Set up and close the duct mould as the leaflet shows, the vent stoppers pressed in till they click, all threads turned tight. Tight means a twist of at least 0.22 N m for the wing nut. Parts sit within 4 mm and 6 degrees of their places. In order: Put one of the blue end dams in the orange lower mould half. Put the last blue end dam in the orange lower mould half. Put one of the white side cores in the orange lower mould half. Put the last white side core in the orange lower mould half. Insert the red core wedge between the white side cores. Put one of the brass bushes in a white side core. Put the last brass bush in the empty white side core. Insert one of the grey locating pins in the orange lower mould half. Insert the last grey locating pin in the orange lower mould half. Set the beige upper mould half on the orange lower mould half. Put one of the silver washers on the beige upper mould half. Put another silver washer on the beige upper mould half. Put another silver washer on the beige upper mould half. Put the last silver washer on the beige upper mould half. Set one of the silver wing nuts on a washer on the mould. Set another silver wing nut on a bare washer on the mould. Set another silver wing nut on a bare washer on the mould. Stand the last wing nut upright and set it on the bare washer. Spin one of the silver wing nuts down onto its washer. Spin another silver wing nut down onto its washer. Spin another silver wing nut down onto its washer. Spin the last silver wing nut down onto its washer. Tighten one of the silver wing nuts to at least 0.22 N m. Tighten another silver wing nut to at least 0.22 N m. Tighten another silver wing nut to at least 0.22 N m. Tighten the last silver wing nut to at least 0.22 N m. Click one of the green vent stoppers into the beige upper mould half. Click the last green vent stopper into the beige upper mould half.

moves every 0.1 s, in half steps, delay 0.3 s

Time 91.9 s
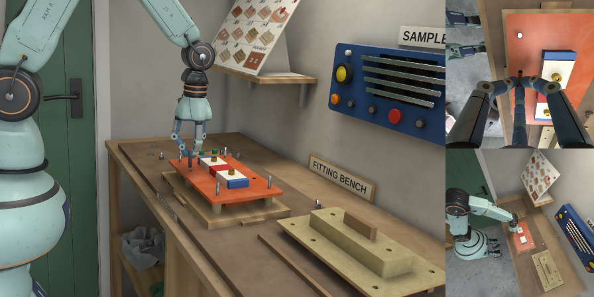C517 R483586522497600498600503491005t500489646i508505646m491505646e425463506

R500508500
R500506500
Ri490492494m512493493
hold
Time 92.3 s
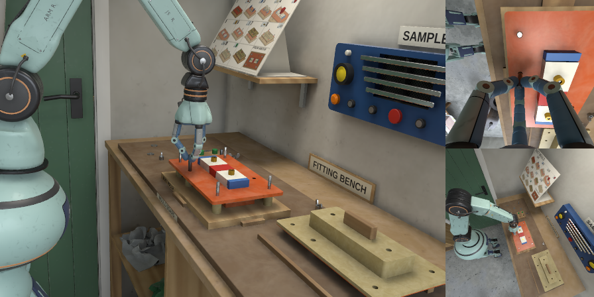C517 R483588521497600498600503491005t500489646i508505646m491505646e427464506

R500500500
hold
R500502500
R500512500
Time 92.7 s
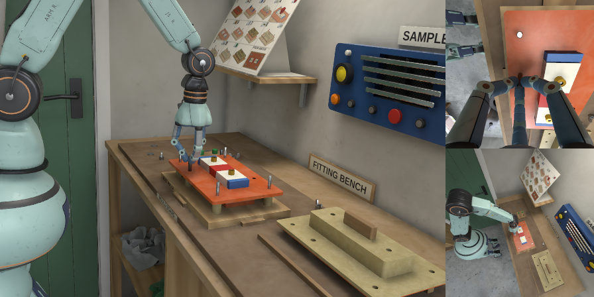C517 R483589521497600498600502491005t500489646i509505646m491505646e427464506

R500524500
R500524500
R502518500t500508496i492494495m508495495
R500510500t500503499i497498499m503498499
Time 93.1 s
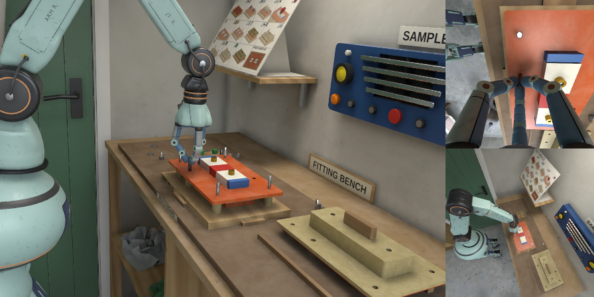C517 R483591521497600498600502491005t500489646i509505646m491505646e428465506

Rt500499500i501501500m499501500
Rt500497500i503502500m497502500
Rt500495500i504502500m496502500
Rt500493500i507504500m494503500
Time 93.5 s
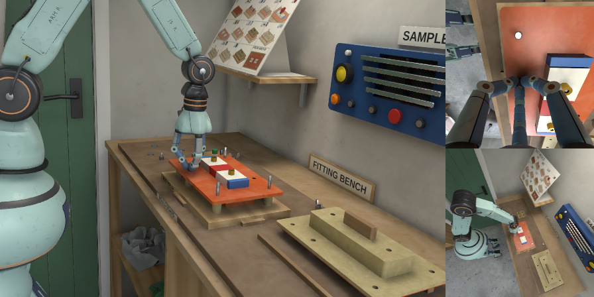C517 R483594521497600498600502491006t500489646i509505646m490506646e430466507

Rt500495500i505503500
hold
hold
hold
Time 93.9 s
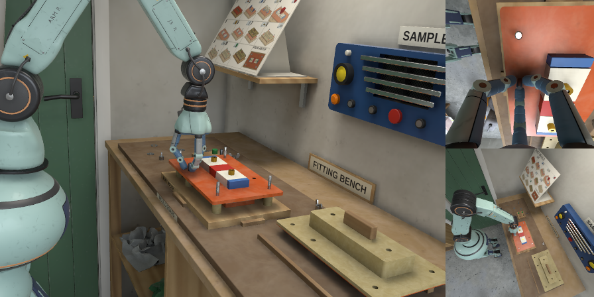C517 R483594521497600498600503491018t500482646i514508646m486508646e430466507

R500478500
R503456509t500498500i502501500m498501500
R514450541500504500500
R525460575500510500500
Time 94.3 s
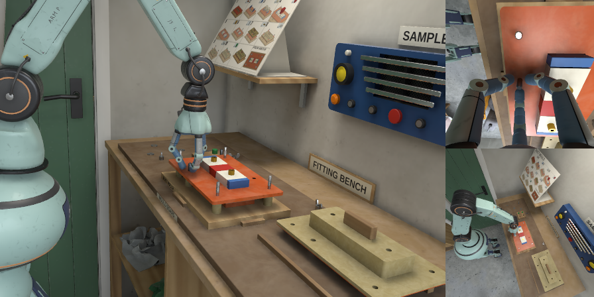C517 R483592521497600498600502491022t500481646i516509646m484509646e429465507

R535484599500512500500
R537506613500512498500
R540518620502514498500
R540520620502514498500
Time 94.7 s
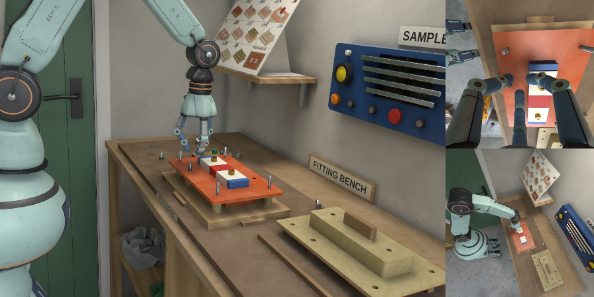C517 R488584535498600498599502485026t500479646i518510646m482510646e428466511

R540520620502514498500
R540518620503514496500
R538518615503514496500
R536518605502512498500
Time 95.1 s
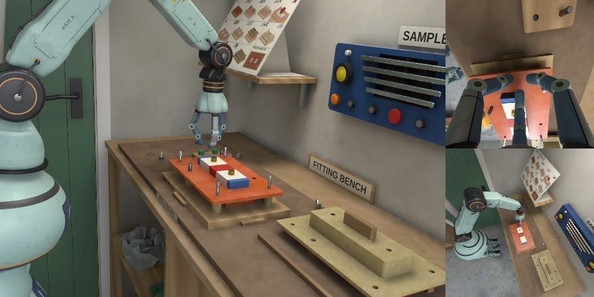C517 R496588561498600499597501475026t500479646i518510646m482510646e437476524

R527514583502510498500
R518510553502506498500
R510504528
hold
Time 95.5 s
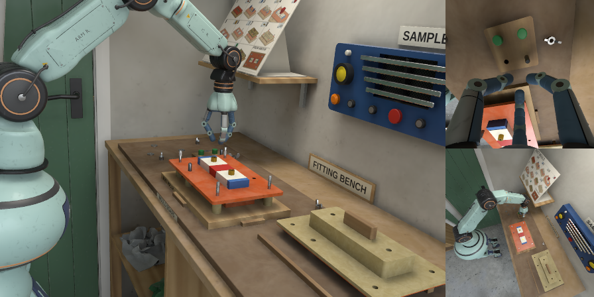C517 R504591583499600499594500467026t500479646i518510646m482510646e444489536

hold
hold
R500512500
R500526500
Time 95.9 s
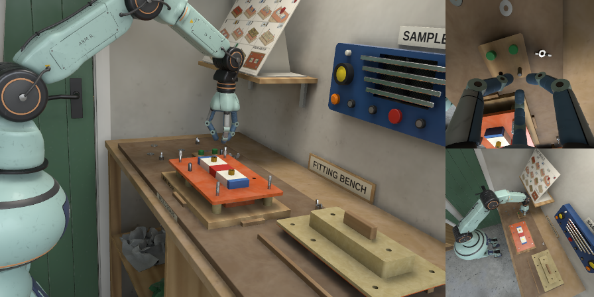C517 R505592587500600500594500466026t500479646i518510646m482510646e444492538

R500538500
R500542500
R500534500
R500524500
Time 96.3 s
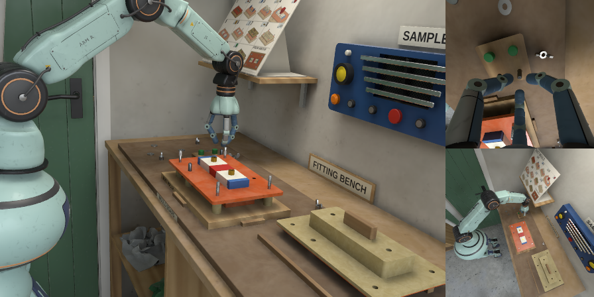C517 R505597587500600500594500466026t500479646i518510646m482510646e446494539

R500510500
hold
hold
R500500500t500504500i497498500m503498500
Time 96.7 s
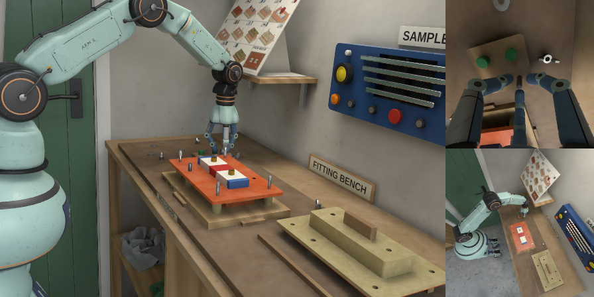C517 R505602587500600500594500466026t500479646i518510646m482510646e447496540

hold
Rt500504500i497498500m503498500
Rt500504500i496498500m504498500
Rt500504500
Rt500504500i496498500m504498500
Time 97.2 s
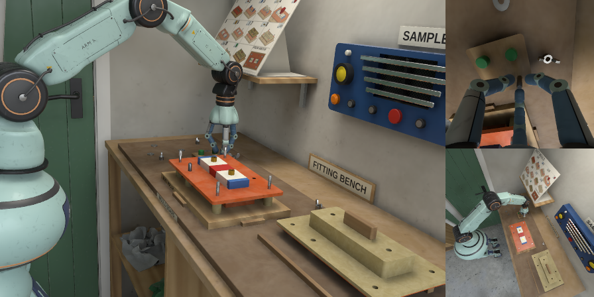C517 R505602587500600500594500466019t500483646i516509646m484509646e447496540

Rt500504500i496498500m504498500
Rt500504500i496498500m504498500
Rt500504500i496498500m504498500
Rt500500499i499499499m501499499
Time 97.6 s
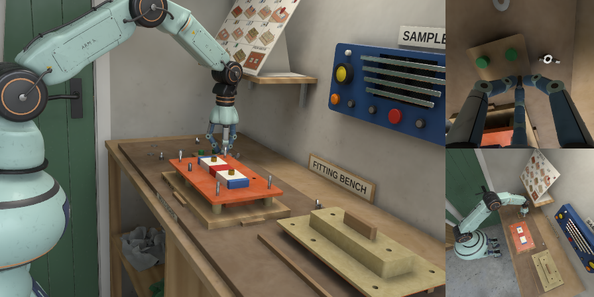C517 R505602587500600500594500466010t500488646i512507646m488507646e447496540

Rt500504497i494496496m506496496
Rt500508495i489494493m511493493
Rt500511495i487493492m513493492
hold
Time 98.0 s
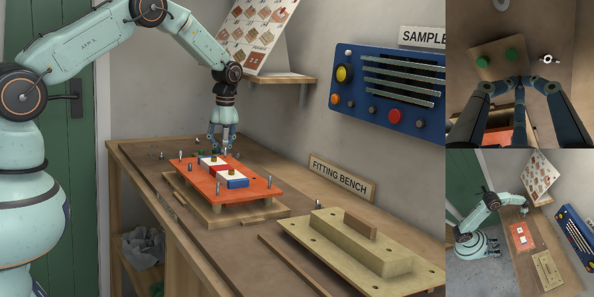C517 R505602587500600500594500466007t500489646i510506646m490506646e447496540

hold
R500492500
R500480500
R494464497
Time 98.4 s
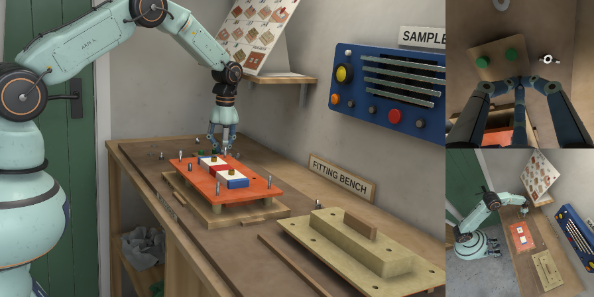C517 R505602587500600500594500466005t500490646i509505646m491506646e447496540

R488450496
R483432493
R485426494
R504448501
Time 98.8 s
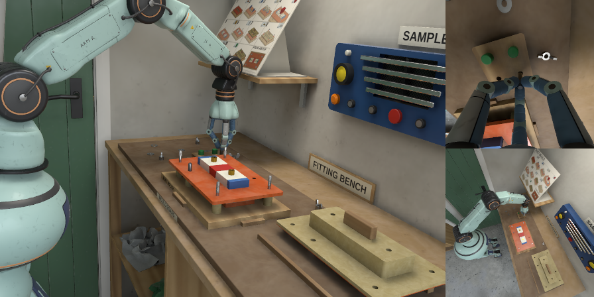C517 R504595587500600500594500466005t500490646i509505646m491506646e445492538

R521480509
R519496509
hold
hold
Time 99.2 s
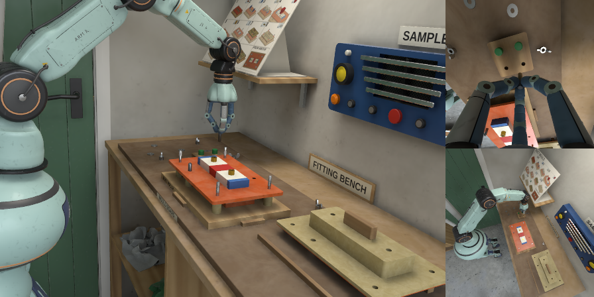C517 R504584587500600500594500466005t500490646i509505646m491506646e442488536

hold
hold
B500498500
B500493500
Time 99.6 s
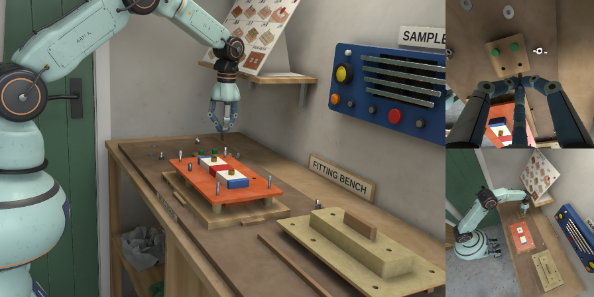C517 R505584587500600500594500466005t500490646i509505646m491506646e443489536

B500488500
R503500496 B500483500
B500479500
B499475500
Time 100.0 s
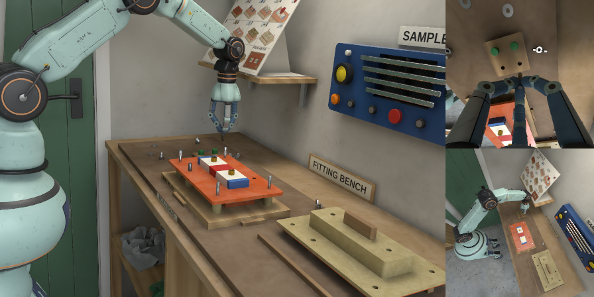C517 R506584585500600500594500466005t500490646i509505646m491506646e444489534

B499472500
B499469500
B500467500
B500465500
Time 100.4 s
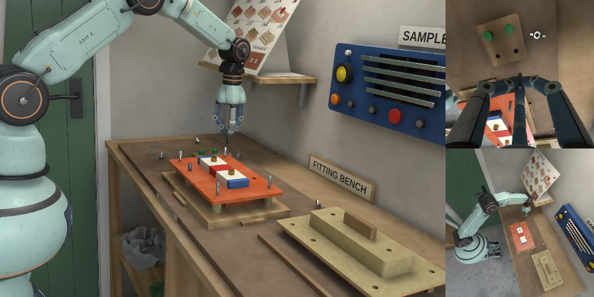C517 R510584575500600500594500466005t500490646i509505646m491506646e448489524

B500463500
B499463500
B499462500
B499464499
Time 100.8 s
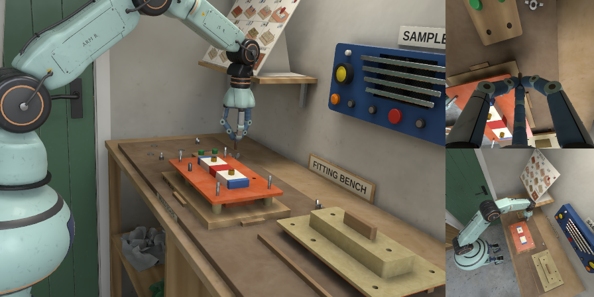C517 R516584561500600500594500466005t500490646i509505646m491506646e454489511

B500465499
B500466500
B499469500
B499472500
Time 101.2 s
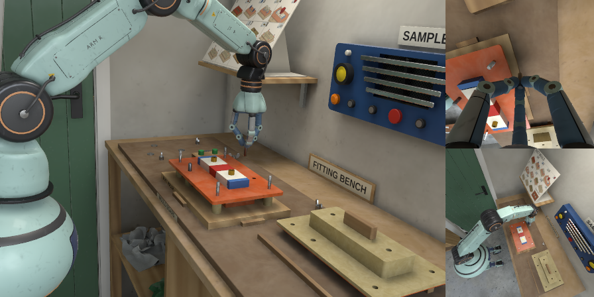C517 R523584546500600500594500466005t500490646i509505646m491506646e461489496

B500475500
B500479500
B500484500
B500489500
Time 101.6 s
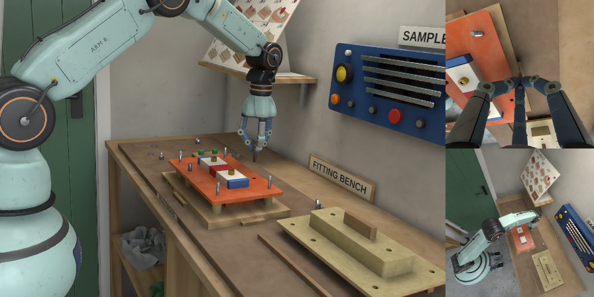C517 R528584535500600500594500466005t500490646i509505646m491506646e466489485

B500493500
hold
hold
hold
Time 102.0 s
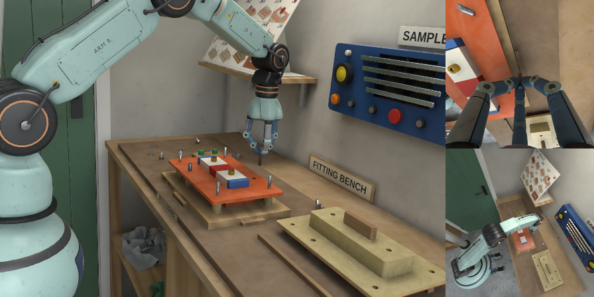C517 R530584530500600500594500466005t500490646i509505646m491506646e468489480

R496492489500506500500
R492484470500514500500
R484484445500524500500
R479492430500532500500
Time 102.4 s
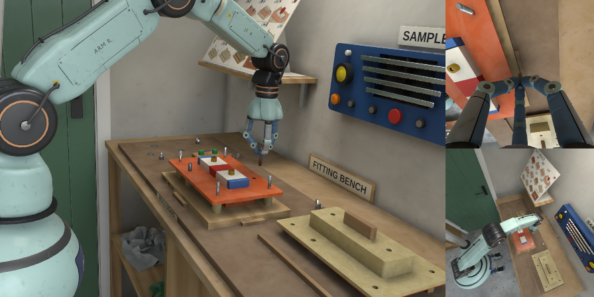C517 R530584529500600500593500464005t500490646i509505646m491506646e468488479

R480496436500530500500
R487498455498522500500
R494500477
hold
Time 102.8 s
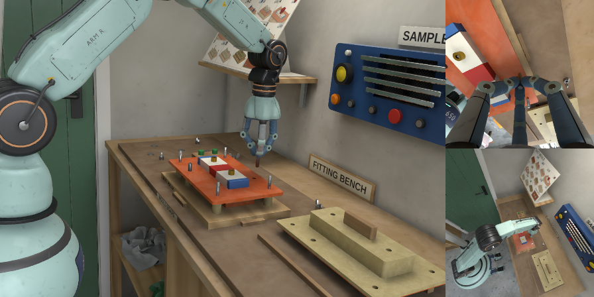C517 R526581517500600501584500446005t500490646i509505646m491506646e464479471

hold
hold
R500508502
R500518502
R500522502
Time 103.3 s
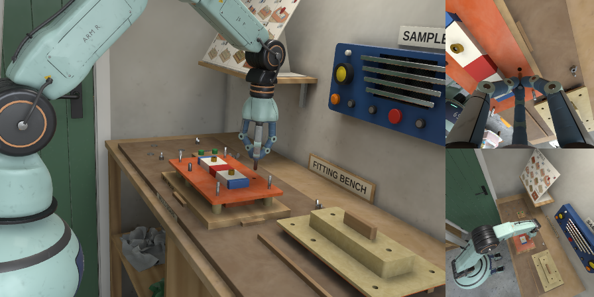C517 R525582514500600500582500442005t500490646i509505646m491506646e463478470

R500520502
R498516500
R498512498
R500508498
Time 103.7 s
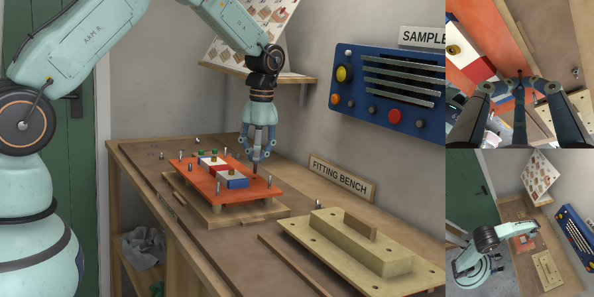C517 R525585514500600500582500442005t500490646i509505646m491506646e464479471

R500508498
R500508498
R500506500
R500504500
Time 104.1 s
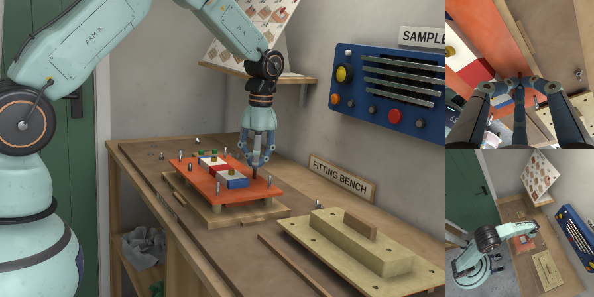C517 R525588514500600500582500442005t500490646i509505646m491506646e465480471

hold
hold
hold
R500512500
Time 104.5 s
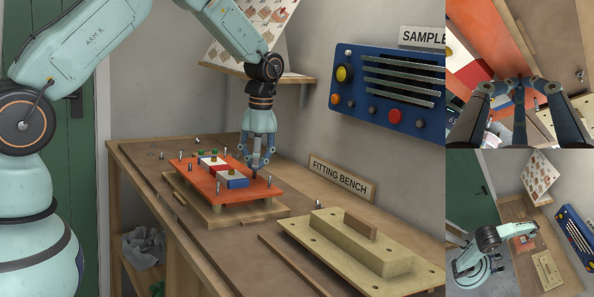C517 R525589514500600500582500442005t500490646i509505646m491506646e465480471

R500524500t500509495i488494493m512492492
R500524500
R500518500t500507496i491496495m510494494
R500510500t500502499i497498499m503498499
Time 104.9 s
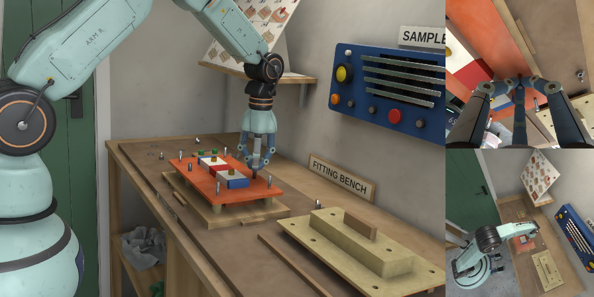C517 R525591514500600500582500442005t500490646i509505646m491506646e466481472

Rt500499500i501500500m499501500
Rt500497500i503501500m497502500
Rt500495500i504503500m496503500
Rt500492500i506504500m494504500
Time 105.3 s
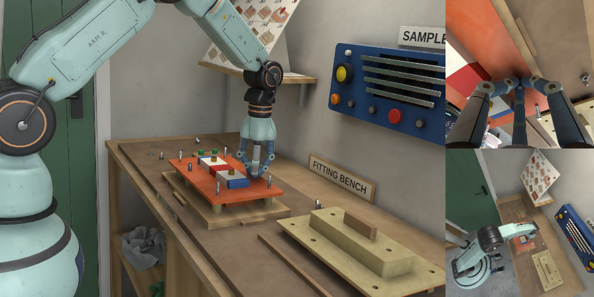C517 R525594514500600500582500442006t500490646i510506646m490506646e466482473

Ri505503501m496502501
Rt500497501
hold
hold
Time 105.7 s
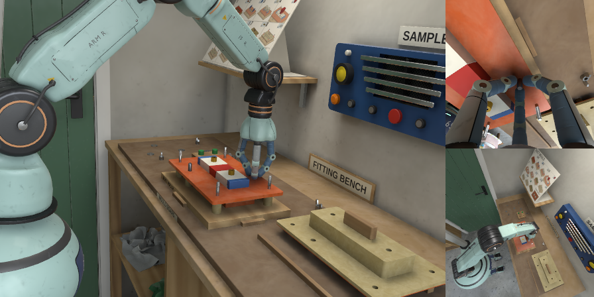C517 R525594514500600500582500442018t500483646i514509646m485509646e466482473

hold
hold
R500482500
R496466501500494500500
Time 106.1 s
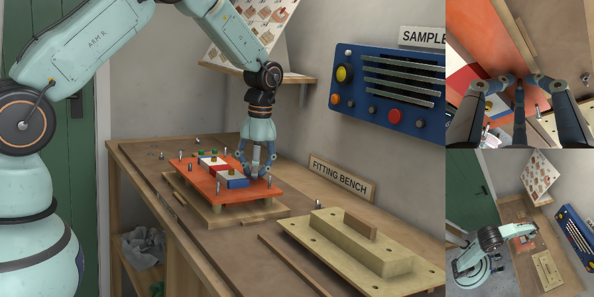C517 R525594514500600500582500442022t500481647i516510647m484509647e466482473

R483464505500472500500
R472472510500452500500
R466478513500442502500
R464484513500440502500
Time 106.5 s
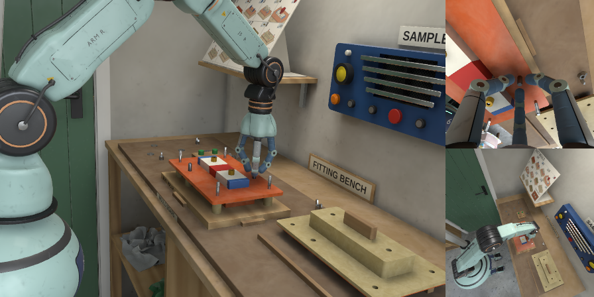C517 R524589514500600500584500446022t500481647i516510647m484509647e464480472

R463486515500438500500
R463486515500436500500
R464486513502436502500
R466488511502440502500
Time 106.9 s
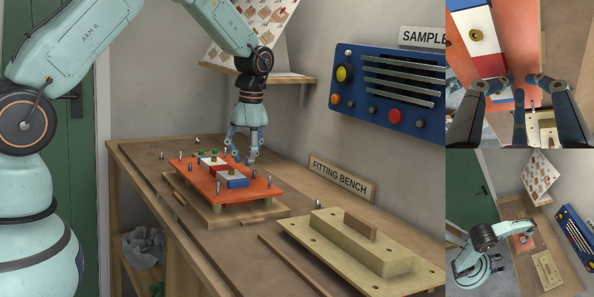C517 R517585517500600500599500486022t500481647i516510647m484509647e459475471

R472490510500452500500
R481492507500466500500
R489496504500482500500
hold
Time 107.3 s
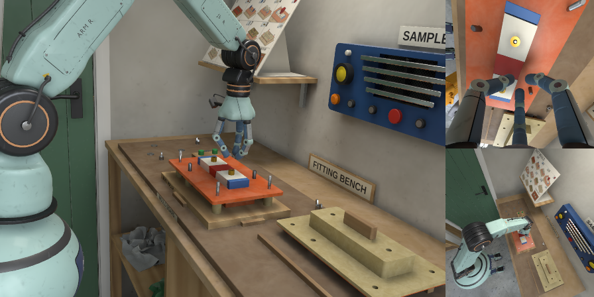C517 R509582519500600500595500531022t500481647i516510647m484509647e454472471

hold
hold
Rt500488500i510506500m489506500
Rt500476500i521512500m479512500
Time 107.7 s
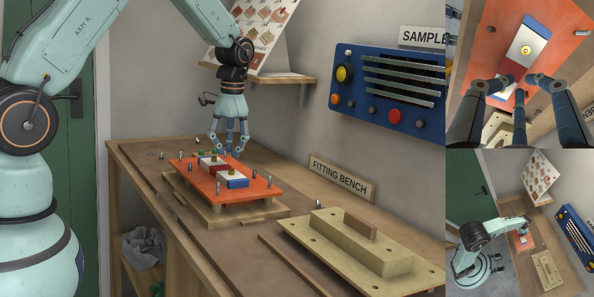C517 R507581520500600500591500542022t500481647i516510647m484509647e453472471

Rt500466500i529517500m471517500
Rt500463500i533519500m467519500
Rt500462499i534520499m466520499
Rt500473500i527515499m473516499
hold
